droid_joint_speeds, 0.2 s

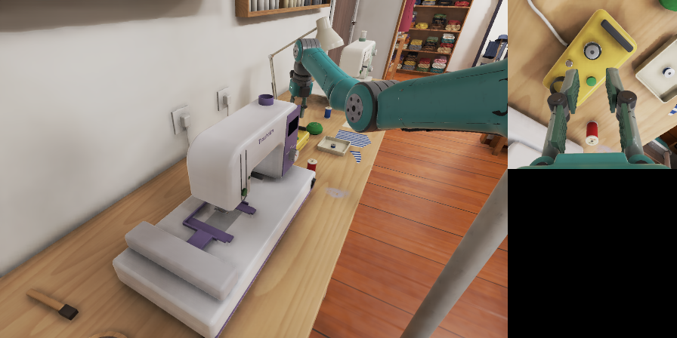R joints 47 60 43 0 -94 0, 872 -609 144, 10 -10 -99, -73 -69 0, 30. Camera 532 324 538, 41 -73 -55, -87 -49 1

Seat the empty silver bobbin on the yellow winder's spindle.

[0.00, -0.06, 0.32, 0.00, -0.26, 0.00, 0.69]
